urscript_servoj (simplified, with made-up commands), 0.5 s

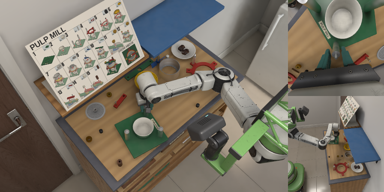R joints 34 77 -86 106 78 -97 99, 856 108 104, 0 0 -100, 46 89 0, 36. Torso joints 399. Base. Camera 341 601 1359, 39 -36 -85, -68 -74 0
servoj([0.5852, 1.3357, -1.5069, 1.8424, 1.3559, -1.6922, 1.7194])
rq_move(158)
set_torso([0.399])
set_base([0.000, 0.000, 0.0000])

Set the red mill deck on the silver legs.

servoj([0.5814, 1.3744, -1.4458, 1.8571, 1.4121, -1.7430, 1.7419])
